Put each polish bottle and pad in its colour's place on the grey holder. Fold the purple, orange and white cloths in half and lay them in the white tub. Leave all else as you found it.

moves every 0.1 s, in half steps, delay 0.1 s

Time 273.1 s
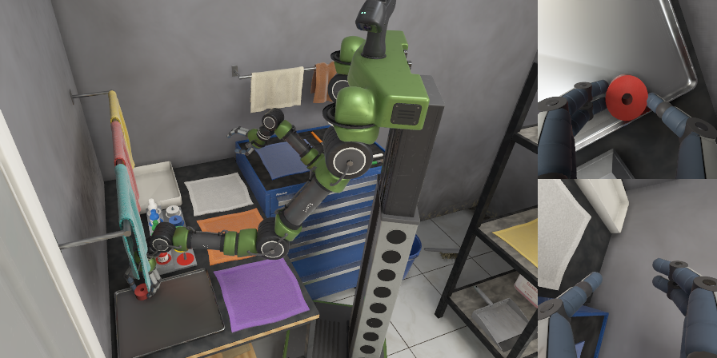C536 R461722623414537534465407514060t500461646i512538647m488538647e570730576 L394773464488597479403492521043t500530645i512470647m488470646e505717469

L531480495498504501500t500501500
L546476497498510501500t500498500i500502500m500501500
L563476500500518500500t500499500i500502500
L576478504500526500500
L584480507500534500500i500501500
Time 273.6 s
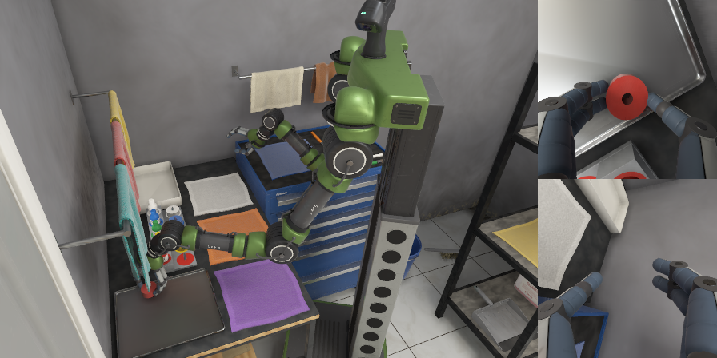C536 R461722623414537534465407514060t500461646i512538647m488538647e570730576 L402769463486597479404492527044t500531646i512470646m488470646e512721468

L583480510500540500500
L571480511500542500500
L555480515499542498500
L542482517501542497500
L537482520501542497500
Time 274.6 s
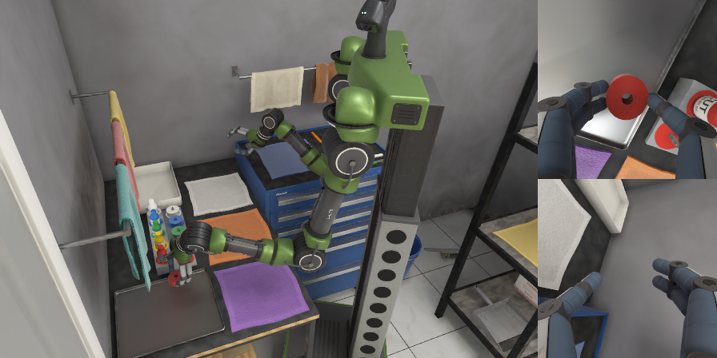C536 R461722623414537534465407514060t500461646i512538647m488538647e570730576 L424762470476597490437492577044t500531646i512470647m488470646e532728466

L535484520502542499500
L530488525501542497500
L525490532499542498500
L517492538500542500500
L513492543500544500500
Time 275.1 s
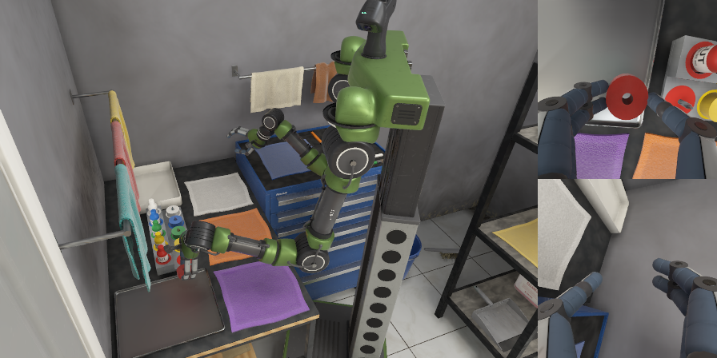C536 R461722623414537534465407514060t500461646i512538647m488538647e570730576 L430759475475597498463493593044t500531646i512470647m488470646e534728466

L510494546502544499500
L510494546500542500500
L508496547500542500500
L504494547500542500500
L497496548502540499500
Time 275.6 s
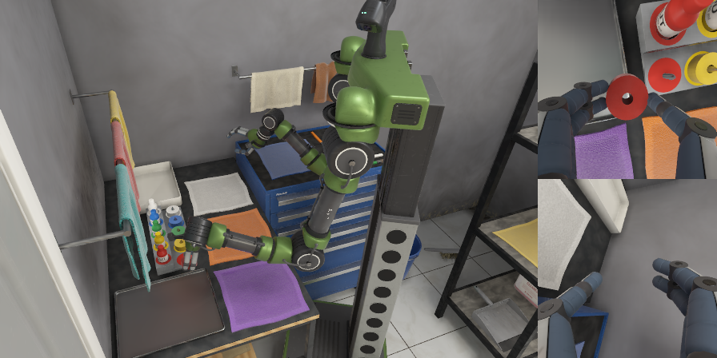C536 R461722623414537534465407514060t500461646i512538647m488538647e570730576 L432758485475597505493493600044t500531646i512470647m488470646e531727466

L489498546501536497500
L483500547502532499500
L479500547500528500500
L473500545500520500500
L468500543
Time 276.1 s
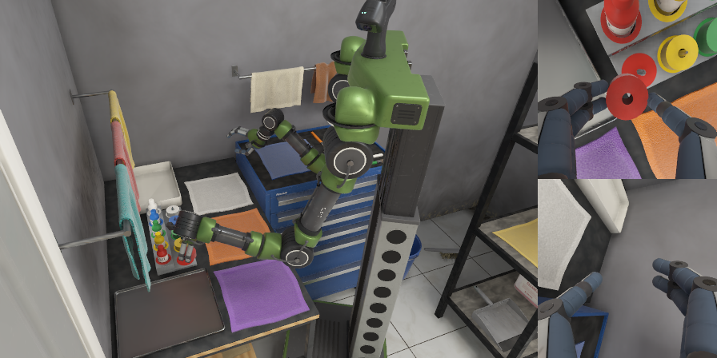C536 R461722623414537534465407514060t500461646i512538647m488538647e570730576 L429758495478597512518492598044t500531646i512470647m488470646e523725468

L471506535
L474510529
L484514517
L491514509
L499512503
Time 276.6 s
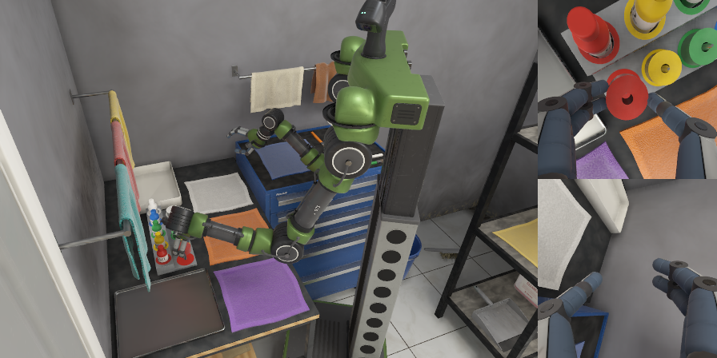C536 R461722623414538534465407514060t500461646i512538647m488538647e570730576 L423760502479597512521492597044t500531646i512470647m488470646e516723470

L503506501
hold
hold
hold
L504502498
L504508498
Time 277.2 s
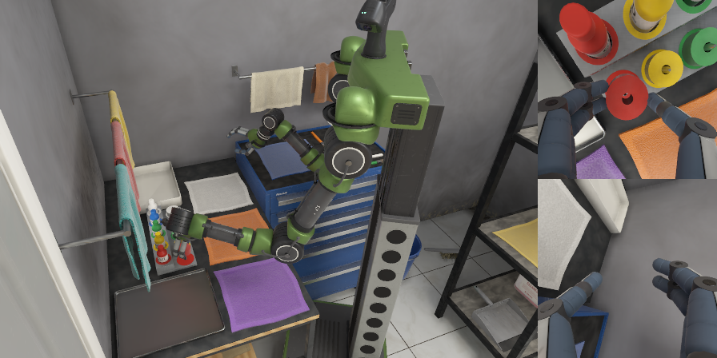C536 R461722623414537534465407514060t500461646i512538647m488538647e570730576 L423761502478597512521492597044t500531646i512470647m488470646e516723470

L505514497
L504520498
L504526498
L502528499
L502528499
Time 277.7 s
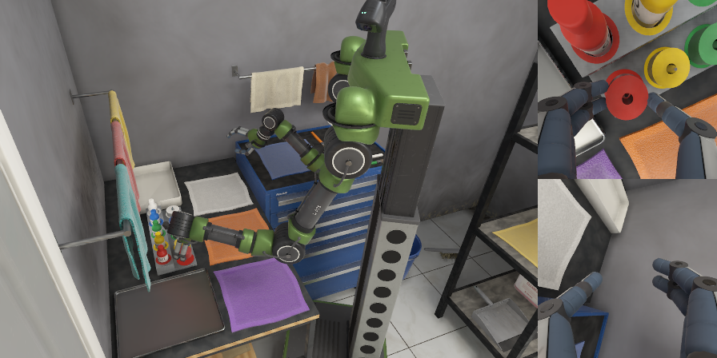C536 R461722623414537534465407514060t500461646i512538647m488538647e570730576 L423765502479597512521492597044t500531646i512470647m488470646e517723470

L502526499
L502522499
L503516501
hold
hold
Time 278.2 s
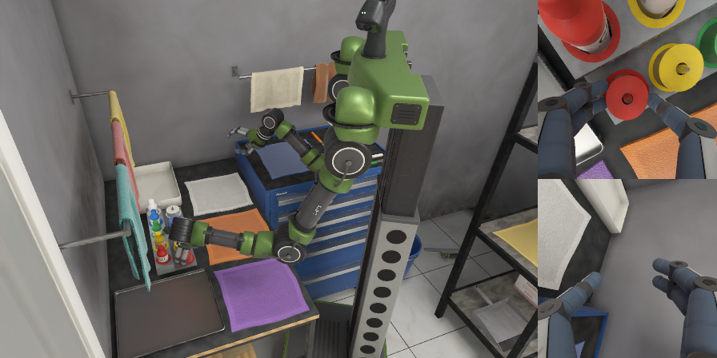C536 R461722623414537534465407514060t500461646i512538647m488538647e570730576 L423770502479597512521492597044t500531646i512470647m488470646e518723470

L502500499
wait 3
Lm500501500
Lt500499500i500501500m500501500
Lt500501500i500499500m500499500
Lt500503500i500498500m500497500
Lt500504500i500496500m500496500
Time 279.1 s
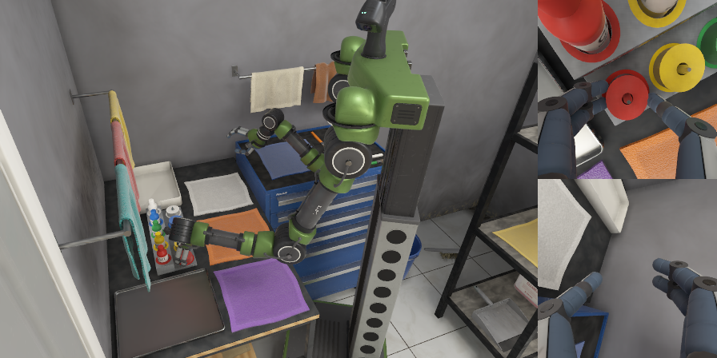C536 R461722623414537534465407514060t500461646i512538647m488538647e570730576 L423771502478597512521492597044t500531646i512469647m488470646e518723470

Lt500505500i500495500m500495500
Lt500505500i500495500m500495500
hold
hold
hold
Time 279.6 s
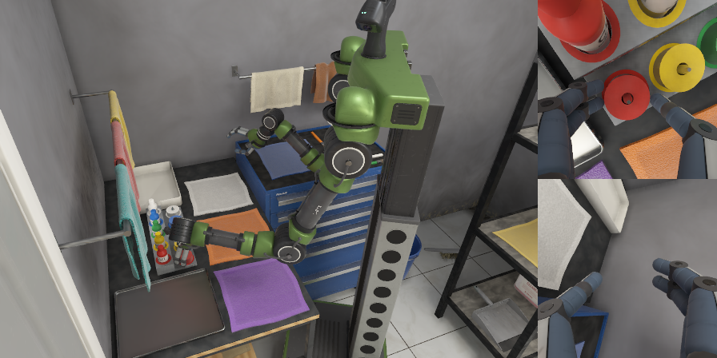C536 R461722623414537534465407514060t500461646i512538647m488538647e570730576 L423771502478597512521492597057t500538646i512464647m488463646e518723470

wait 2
R503500501498502501500 L503488501
R501500502496504502500 L504476500
R500500504495508503500 L504460500
R496498506493512504500 L509446500
R496500509491516504500 L521432503
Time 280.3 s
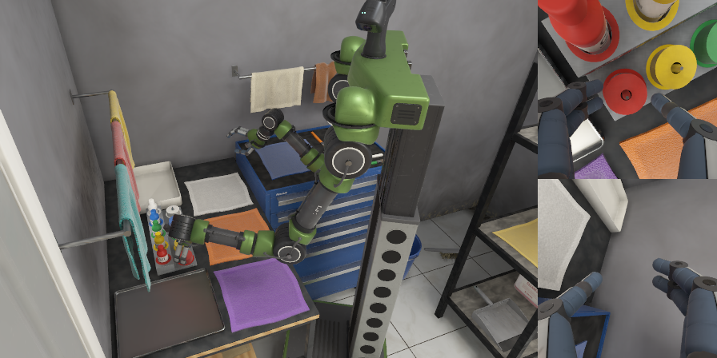C536 R461722624414537535467407517060t500461646i512538647m488538647e570730576 L424767502478597512521492597057t500538646i512463647m488463646e518723470

R492500511487518506500 L533424503501502502500
R490502512486522507500 L537432497497508508500
R488504513484524508500t500501500i500499500m500499500 L530446485490514516500
R488506511484524508500 L516470474485522523500
R487506509484524508500 L503486465483526529500
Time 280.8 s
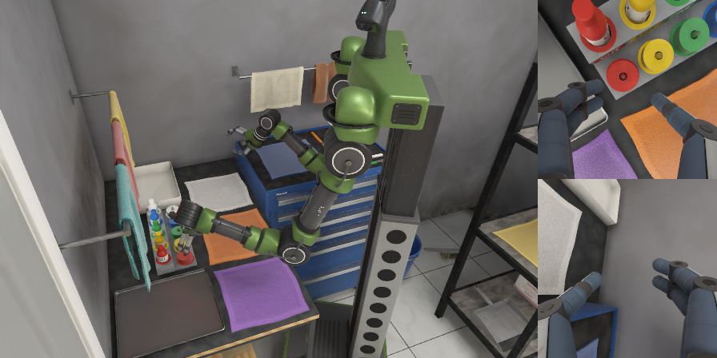C536 R459723626418537544474408530060t500461646i512538647m488538647e568730577 L429753501473596511526497596058t500538646i512463647m488463646e522725470

R486504507486522507500 L495498462482530531500
R487506506486522507500 L492500462480530532500
R487506506486522507500 L494498465480532530500
R489506505485522505500 L496496466479532529500
R488506504485520505500 L498494470479534529500
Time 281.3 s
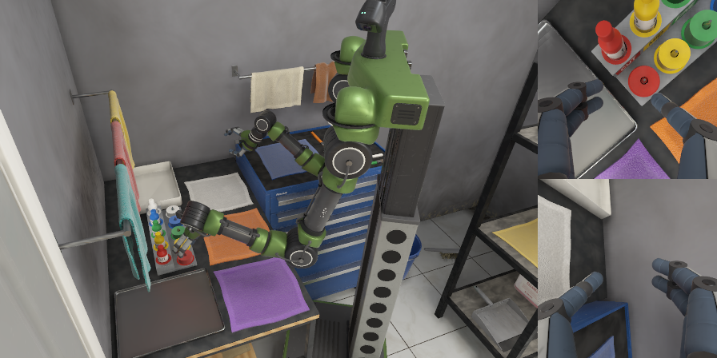C536 R456724628425538553485411543059t500461646i512537647m488537647e565730578 L427752493454589506545517588058t500538646i512463647m488463646e527726469

R490508503485520505500 L500494473479534529500t500499500i500501500m500501500
R489508501485520505500 L499492476480534526500
R489508501485522505500t500501500i500499500m500499500 L501490479480536526500
R489508501485522505500 L504492480479536524500
R491508500485520505500 L505492484479536524500
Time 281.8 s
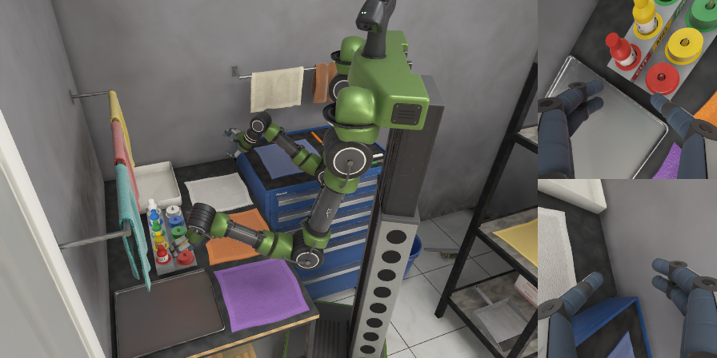C536 R453726629432542560496416555058t500462646i512537647m488537647e562729579 L427751488439579508560539570056t500537646i512464647m488464646e531728468

R492510497483520506500 L505490488479536522500
R491510496483520506500 L507490492479538522500
R491510496483520506500 L509490496479538520500
R490510494485520505500 L510492497479540520500
R490512494484520504500 L512492501479540517500
